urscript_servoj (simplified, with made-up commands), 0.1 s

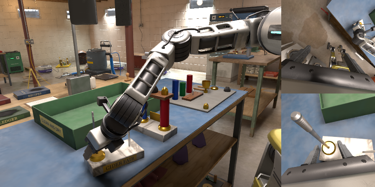R joints 85 -11 -119 61 -121 77 -65, 555 20 906, 55 -33 -77, -50 -87 1, 60. L joints 138 54 -108 95 -61 109 -139, 396 289 1262, 0 0 -100, 0 -100 0, 110. Torso joints 477. Base. Camera 316 516 1245, 19 -93 -30, -98 -19 -3
right: servoj([1.4757, -0.1878, -2.0752, 1.0647, -2.1131, 1.3354, -1.1308])
right: rq_move(116)
left: servoj([2.4084, 0.9466, -1.8857, 1.6549, -1.0592, 1.9040, -2.4230])
left: rq_move(0)
set_torso([0.477])
set_base([0.000, 0.000, 0.0000])

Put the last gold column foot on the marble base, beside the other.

right: servoj([1.5748, -0.1525, -2.0233, 1.1549, -2.0619, 1.3967, -1.1495])
set_base([0.000, 0.000, 0.0003])
